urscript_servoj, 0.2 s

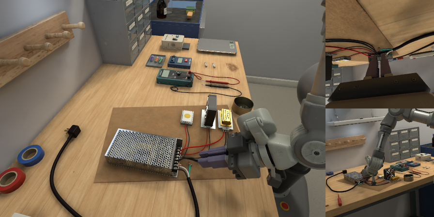R joints 17 65 26 102 60 -61 -32, 615 -105 951, 50 -61 -62, 77 64 0, 11. Torso joints 266. Camera 835 38 1360, -39 -61 -69, -84 55 -1
servoj([0.2930, 1.1311, 0.4576, 1.7765, 1.0453, -1.0706, -0.5601])
rq_move(224)
set_torso([0.266])

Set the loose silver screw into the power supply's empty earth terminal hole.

servoj([0.2908, 1.1475, 0.4528, 1.7553, 1.0413, -1.0654, -0.5643])
